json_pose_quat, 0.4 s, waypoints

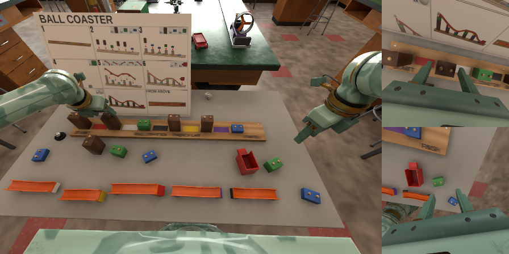R 397 -340 955, -1 -1 -100, 42 -91 0, 50. L 540 363 876, 37 0 -93, -1 -100 0, 64. Base. Head 1 54. Camera 156 2 1320, 59 1 -81, 2 -100 0
{"right": {"position": [0.397, -0.340, 0.955], "rotation": [0.002, 0.977, 0.215, -0.007], "gripper": 0.050}, "left": {"position": [0.540, 0.363, 0.876], "rotation": [0.001, 0.982, -0.005, 0.189], "gripper": 0.064}, "base": [0.000, 0.000, 0.000], "head": [0.023, 0.944]}

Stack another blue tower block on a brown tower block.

{"right": {"position": [0.397, -0.340, 0.954], "rotation": [0.001, 0.976, 0.220, -0.004]}, "left": {"position": [0.520, 0.399, 0.924], "rotation": [0.016, 0.981, -0.104, 0.162]}}
